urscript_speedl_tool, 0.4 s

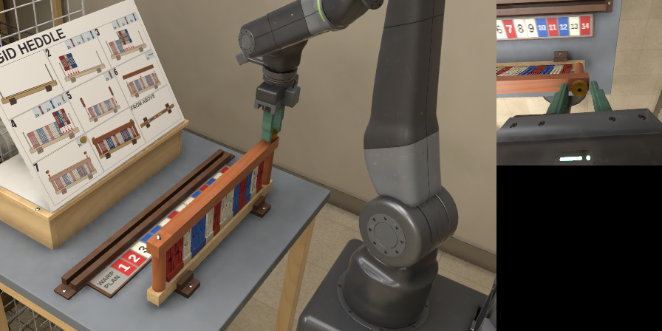R 108 624 1017, 0 100 0, 46 0 89, 37. Base. Camera 801, 5 58 81, 100 -9 0

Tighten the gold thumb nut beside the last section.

speedl(in_tool([0.000, 0.003, 0.003, 0.00, 0.00, -0.16]), a=5)
rq_move(157)
set_base([0.000, 0.000, 0.000])
